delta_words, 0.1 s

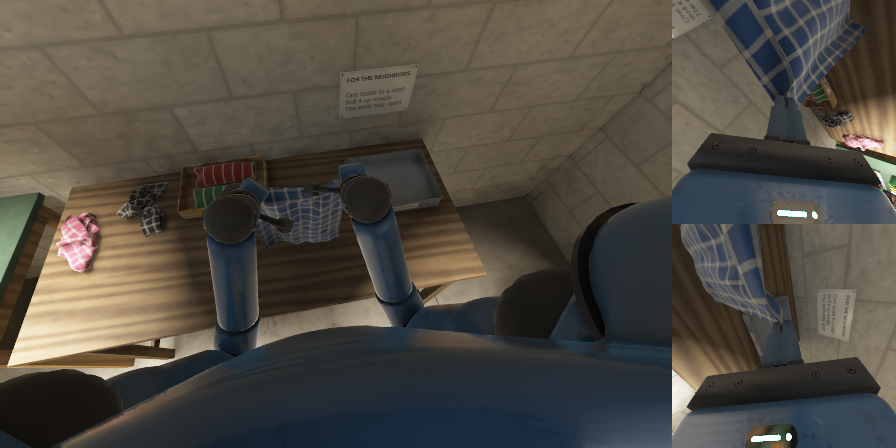R 20 512 400, -13 69 71, -12 -73 68, 3. L -196 513 360, -14 70 70, -61 50 -62, 2. Base. Camera 928, 0 88 48, 100 0 0

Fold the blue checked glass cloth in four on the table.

R left 3 tipaway 0 open 1 L left 3 tipaway 0 open 1 B500487500
